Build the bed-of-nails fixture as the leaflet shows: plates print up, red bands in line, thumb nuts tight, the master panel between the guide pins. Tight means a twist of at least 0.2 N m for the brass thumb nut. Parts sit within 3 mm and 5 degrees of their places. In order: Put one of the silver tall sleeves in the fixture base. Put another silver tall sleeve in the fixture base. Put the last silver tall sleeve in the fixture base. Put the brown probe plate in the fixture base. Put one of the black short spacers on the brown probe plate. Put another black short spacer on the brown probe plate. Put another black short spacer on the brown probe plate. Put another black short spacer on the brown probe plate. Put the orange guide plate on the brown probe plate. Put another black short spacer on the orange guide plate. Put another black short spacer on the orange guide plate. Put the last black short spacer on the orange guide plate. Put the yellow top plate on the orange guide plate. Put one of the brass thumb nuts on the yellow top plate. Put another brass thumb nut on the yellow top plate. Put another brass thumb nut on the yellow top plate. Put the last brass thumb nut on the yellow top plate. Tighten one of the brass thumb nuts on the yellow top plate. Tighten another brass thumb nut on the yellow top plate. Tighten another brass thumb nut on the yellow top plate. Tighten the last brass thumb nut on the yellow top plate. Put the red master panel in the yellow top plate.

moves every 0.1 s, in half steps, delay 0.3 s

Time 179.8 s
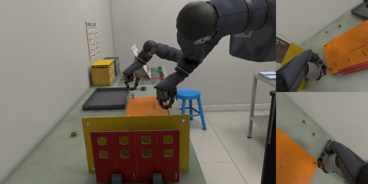C517 R489577528500600500400500493004t516533624i516559625m507545563r490543556l478541551e579550570 L525577456500600500599500517004t516466624i516440625m507455563r490457556l478459551e535501387

hold
hold
R502510505 L500510504
R502518510 L501518508
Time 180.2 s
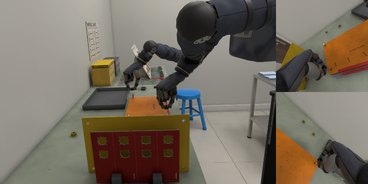C517 R489577528500600500400500494004t516533624i516559625m507545563r490543556l478541551e579550570 L525577457500600500599500517004t516466624i516440625m507455563r490457556l478459551e535501387

R501518508 L502518505
R501512502 L501514502
R501512497 L500512500
R501512497 L500510500
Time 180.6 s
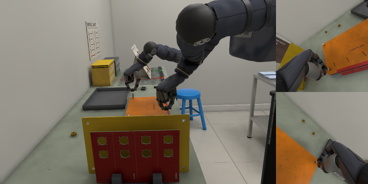C517 R489579529500600500400500494004t516533624i516559625m507545563r490543556l478541551e581551571 L525579458500600500599500517004t516466624i516440625m507455563r490457556l478459551e535503388

R500512500 L500512500
R501512502 L500512500
L500508500
R500502500
